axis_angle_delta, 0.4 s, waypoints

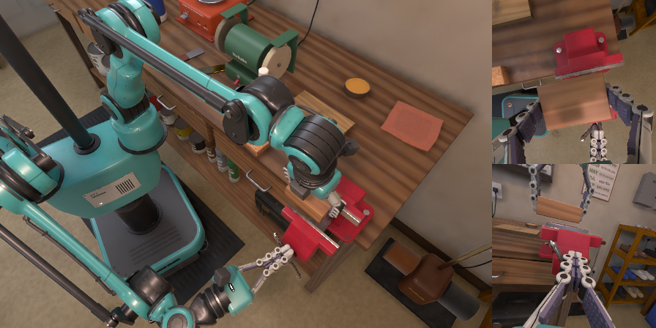R 659 325 82, -4 100 0, 100 4 0, 0. L 600 436 153, -6 25 -97, 97 23 0, 99. Camera 779 168 730, -47 27 -84, 52 85 -2

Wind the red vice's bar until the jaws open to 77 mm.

right position: -1.1 -0.1 -8.3; rotation: 0.10 0.13 0.99 1.2
left position: -0.1 0.0 0.1; rotation: 0.24 -0.87 0.42 0.1; gripper: 8.9
